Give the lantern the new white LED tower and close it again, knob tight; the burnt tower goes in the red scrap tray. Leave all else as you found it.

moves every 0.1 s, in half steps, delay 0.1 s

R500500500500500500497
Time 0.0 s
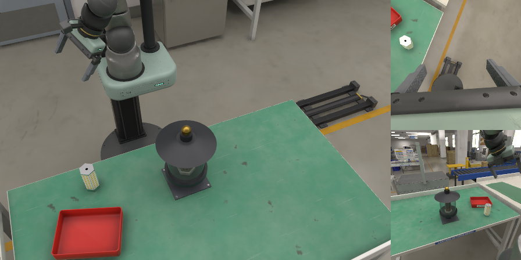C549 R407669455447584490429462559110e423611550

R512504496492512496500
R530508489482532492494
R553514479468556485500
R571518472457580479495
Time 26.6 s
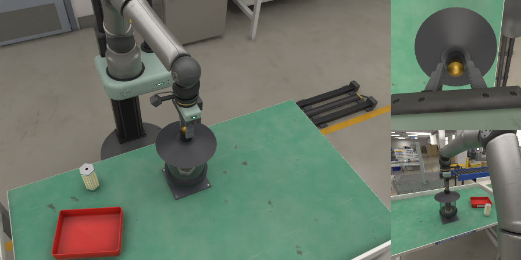C549 R494705423500600500480500598040e441627494

R502500502500604500500
R500500500500604500500
R500500500500604500500
R500500500500604500500
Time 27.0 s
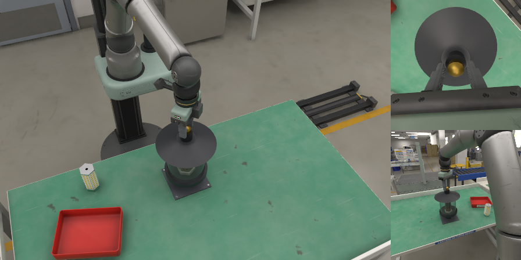C549 R494704423500600500549500587040e444627496

R500500500502604500500
R500500500502604500500
R500500500500604500500
R500500500500604500500
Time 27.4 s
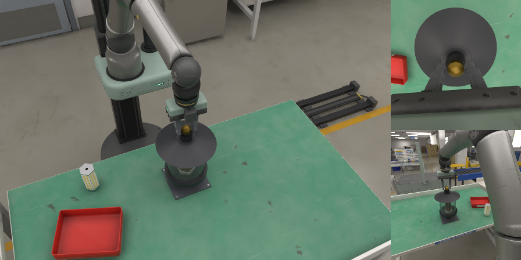C549 R494704423500600500599500516040e449626499

R500500500500604500500
R500500500500604500500
R500500500500602500500
R500500500500602500500
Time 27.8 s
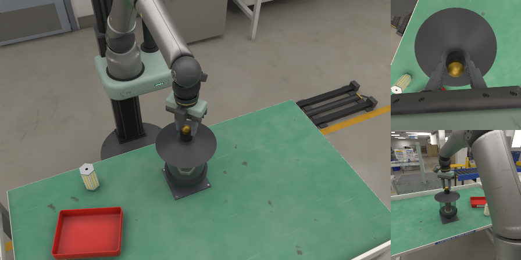C549 R494704423500600500580500440040e452626501

R500500500500604500500
R500500500500604500500
R500502500500604500500
R500502500500604500500
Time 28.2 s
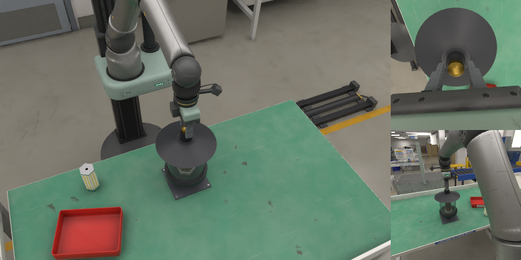C549 R494704423500600500522500403040e455626503

R500500500500604500500
R500500500500604500500
R500500500500604500500e512504504
R500500500500604500500
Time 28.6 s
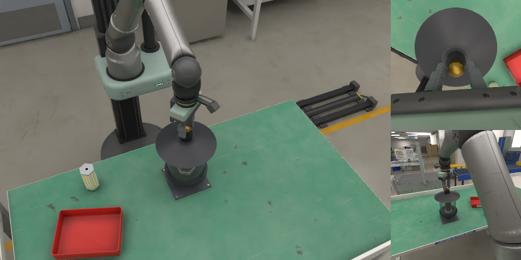C549 R494705423500600500445500416040e459627505

R500500500500580500500
R500500500500536500500
hold
hold
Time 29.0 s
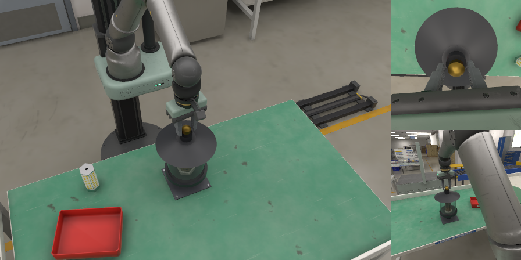C549 R494705423500600500414500450040e461627506

R500500500500500500460
hold
hold
hold
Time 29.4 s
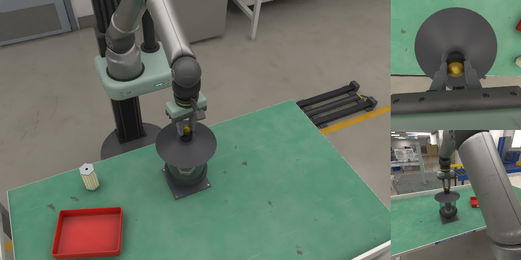C549 R494705423500600500414500450028e461627506

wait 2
R500498500500456500500
R500498500500410500500
R500498500500396500500
R500498500500396500500
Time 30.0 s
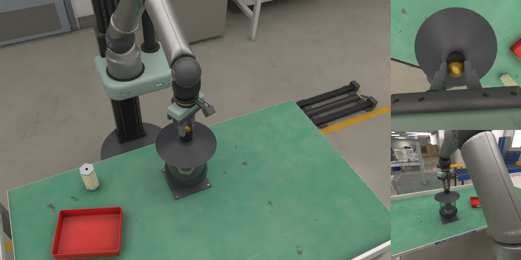C549 R494705423500600500443500418028e459627505

R500498500500396500500
R500498500500396500500
R500498500500396500500
R500498500500396500500
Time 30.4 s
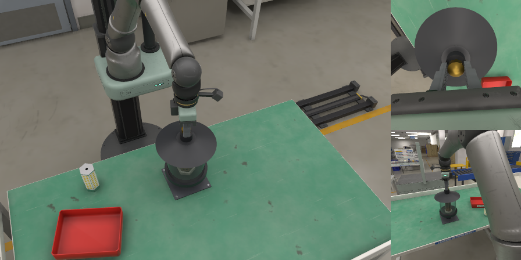C549 R494705423500600500520500402028e456627503

R500498500500396500500
R500498500500396500500
R500498500500396500500
R500498500500398500500
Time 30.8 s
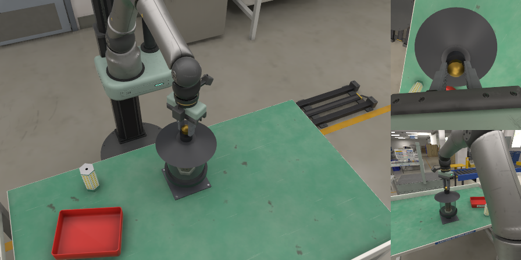C549 R494705423500600500589500455028e451626501

R500498500500396500500
R500498500500396500500
R500498500500396500500
R500498500500396500500
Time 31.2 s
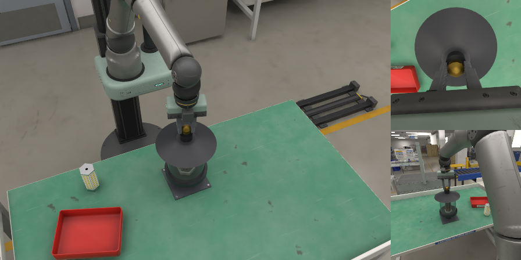C549 R494705423500600500597500523028e449626499

R500498500500396500500
R500498500500396500500
R500498500500396500500
R500498500500396500500
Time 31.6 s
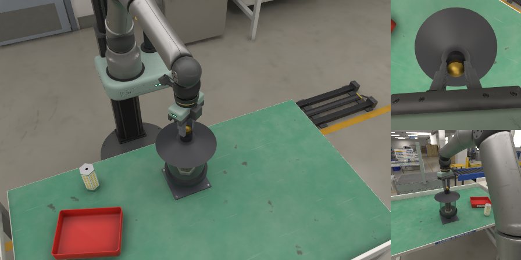C549 R494705423500600500551500586028e445627497

R500498500500396500500e478504485
R500498500500396500500
R500498500500396500500
R500498500500396500500
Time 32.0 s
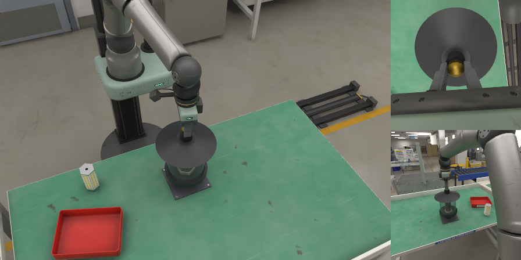C549 R494704423500600500474500597028e441628494

R500498500500396500500
R500498500500396500500
R500498500500398500500
R500496500500398500500
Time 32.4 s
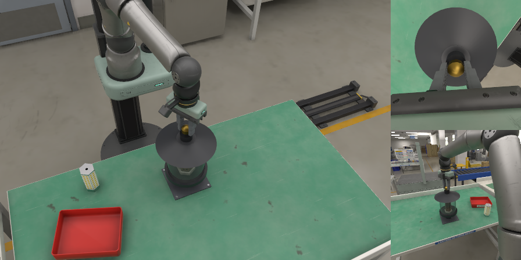C549 R494704423500600500412500548028e437629492

R500496500500396500500
R500494500500396500500
R500494500500396500500
R500494500500402500500
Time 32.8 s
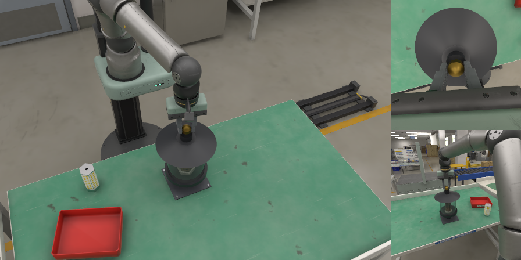C549 R494704423500600500408500461028e432631488

R500500500500440500500
hold
R500500500500498500500
hold
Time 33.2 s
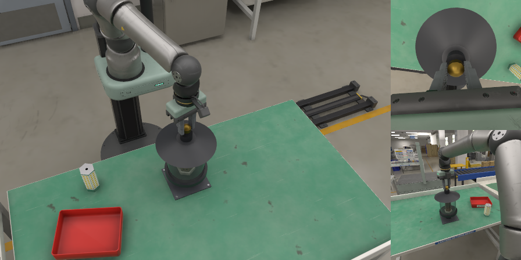C549 R494704423500600500421500438028e431632487

R500496500
R496482498500502500500
R488470490500506500500
R471482469500512500500
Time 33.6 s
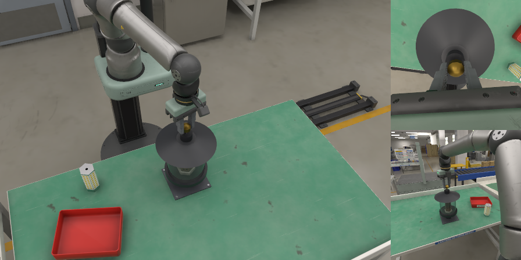C549 R493701422500600500421500439028e431632487

R453502447500518500500
R442522433500522500500
R438532428500524500500
R438542428500526500500
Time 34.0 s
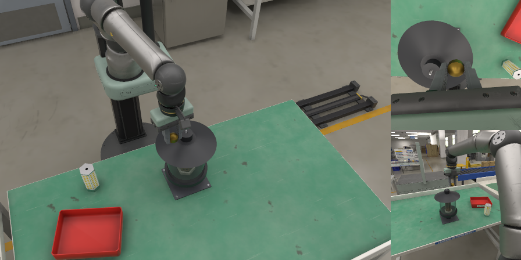C549 R483703410500600500413500451028e429635483

R442550433500524500500
R447562441500524500500
R451572449498526502500e483540464
R457582459498526502500e483538468
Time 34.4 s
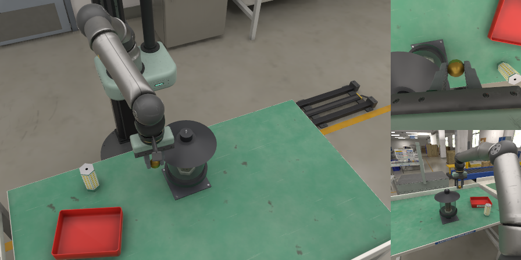C549 R469717395500600500404500472028e425646472

R465592471500524500500
R472598483500524500500
R476598489498524500500
R482598496498524500500
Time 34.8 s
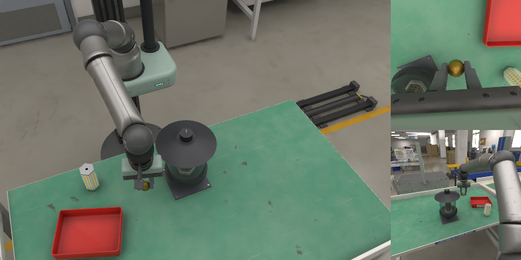C549 R463736390500600500401500488028e423652468

R486600502500526500500
R490598506500524500500
R492592506500522500500
R494574504500516500500
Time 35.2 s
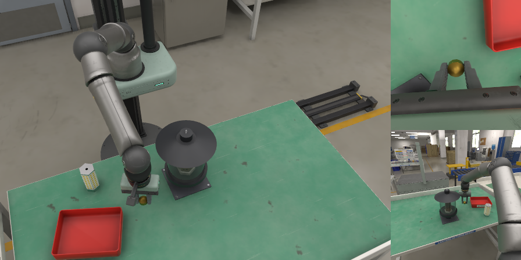C549 R459761391500600500400500509028e423661462

R496552502498510500500
R500532502
R500522502500502500500
R500510500
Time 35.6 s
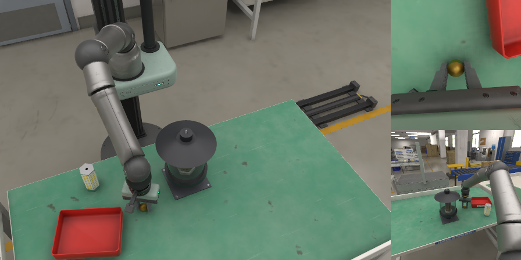C549 R459769391500600500401500514028e423664461

hold
hold
R500500500500500500522
hold
hold
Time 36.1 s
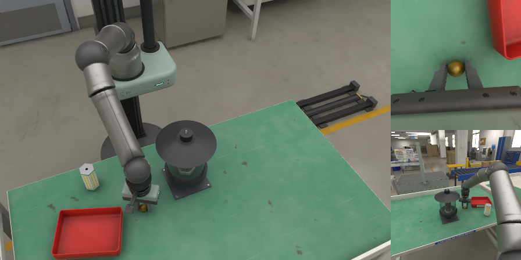C549 R459770391500600500401500514050e423665460

hold
R500486500
R502464498500498500500
R506438494496496500504
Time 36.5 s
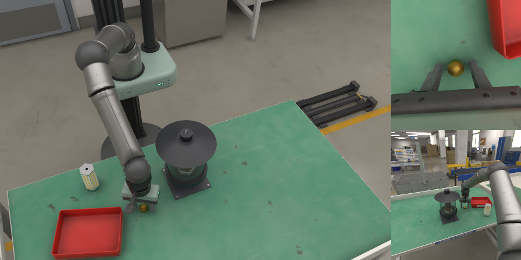C549 R459769391500600500401500514050e423664460

R512418488492494500500
R520404487490492500503
R526402485490492500500
R530404489490492500500
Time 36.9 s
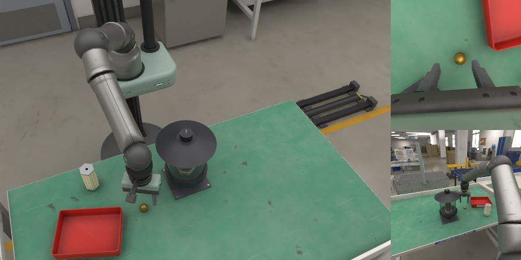C549 R462752389500600495400501510057e423656465

R534404495488492500500
R538404503488492500504
R540408511488492500500
R542412519488492500500
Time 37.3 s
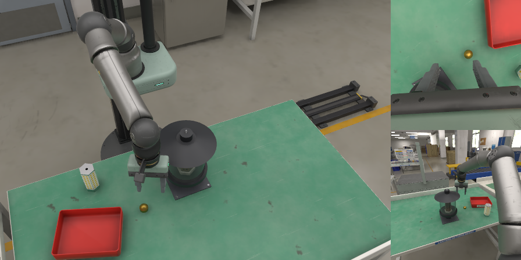C549 R469730388501599486400501504061e426646472

R545414531490490502500
R547422543490490502505
R549434555488492500500
R546446567488492500500
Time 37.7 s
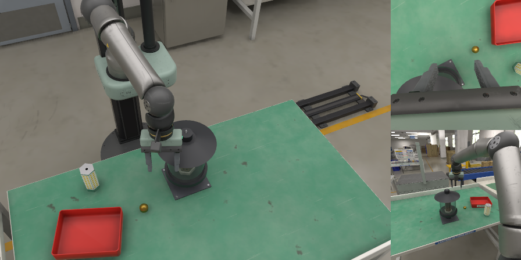C549 R479711394502597477400501496066e429636482

R544458577490492500500
R540470585490492500500
R536482589490492500500
R528498581490492500503
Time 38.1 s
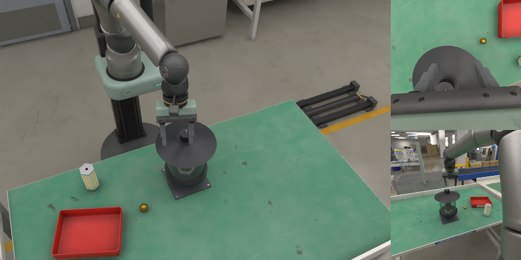C549 R489701411504595469400501490066e431624498

R518514560492494500500
R511528532496496500500
R508538502498496500500
R502542486
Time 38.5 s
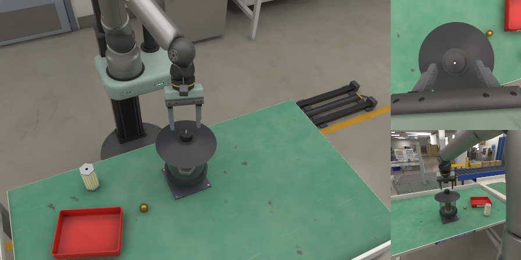C549 R494703425505593463401500485069e432618509

R502534486
R502520492
R500508496
hold
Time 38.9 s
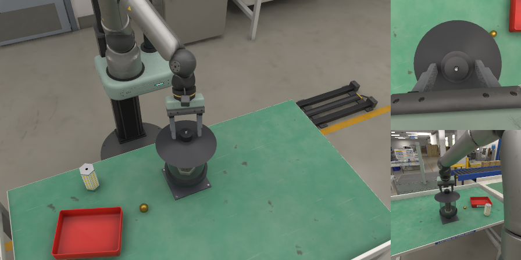C549 R494711422506593463401500484069e433621504

R500500500500500500460
R500500500500500500460
R500500500500500500460
R500500500500500500490
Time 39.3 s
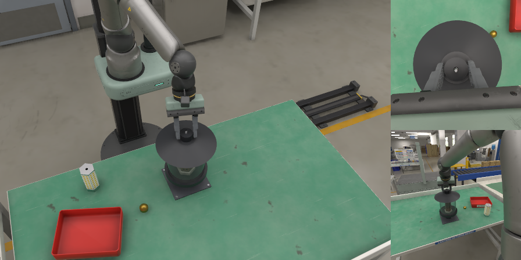C549 R494711422506593463401500484038e433621504

R500500500500500500490
R500500500500500500490
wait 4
R500474500
R500444500
R500418500
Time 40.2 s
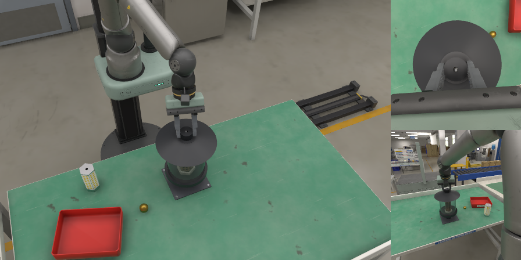C549 R494705422506593463401500484038e432620506

R504410500
R522426501500498500500
R546452501500496500500
R576474500500492500500
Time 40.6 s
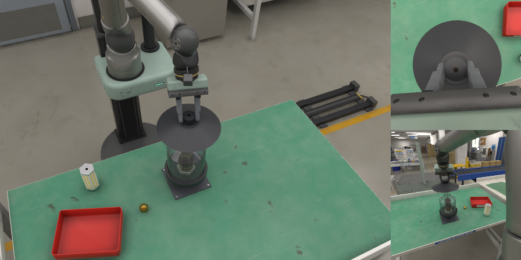C549 R499689422506593463401500483038e433619508

R598486502498490500500
R606502503498490500500
R604518503500490500500
R596540500500490498500
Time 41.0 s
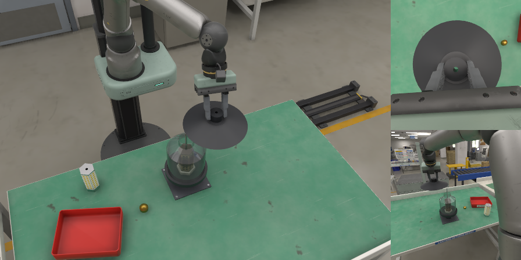C549 R522690423509593464403499475038e444626498

R586560500500490498500
R576572502500490500500e545546459
R572580502498490500500
R568584502498490498500
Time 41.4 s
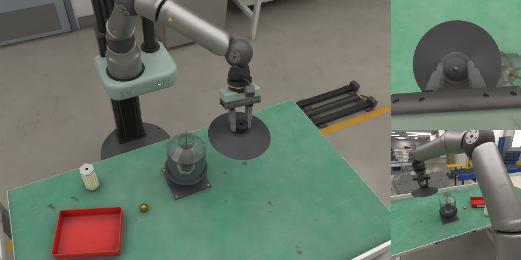C549 R540706423512593464405499468038e455636489

R564584502500488498500
R564584502500490500500
R564584502500490500500
R566584502500490500500
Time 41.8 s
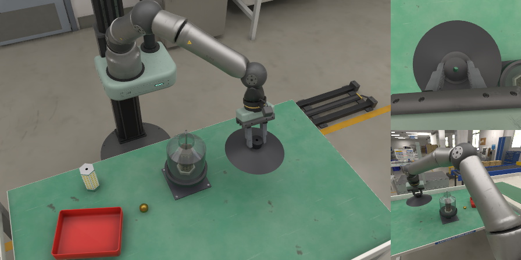C549 R552722424514593465408500462038e464645484

R564584502500490500500
R564584502500490498500
R564582502498490498500
R562582502498490500500
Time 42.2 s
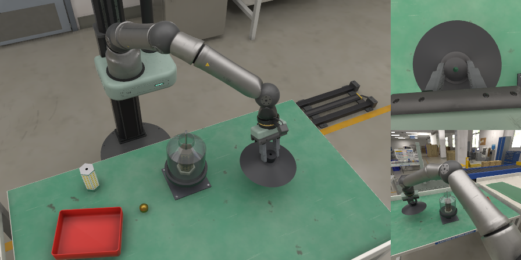C549 R569744424517593467411500454038e480664480

R556580501500490500500
R540568499500492498500
R522550501500494498500
R508532500
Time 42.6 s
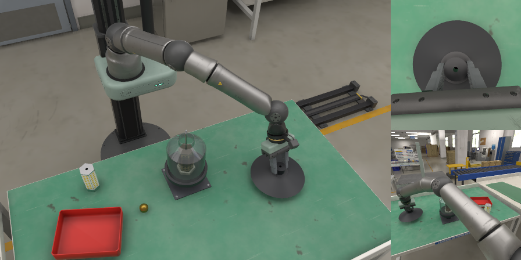C549 R578759424519593468414500449038e487676479

R502520500
R500508500
hold
hold
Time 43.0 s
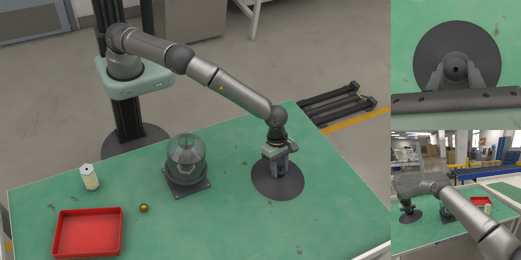C549 R578762424520593468415500448038e489680479

R500500500500500500524
hold
hold
hold
R496488506
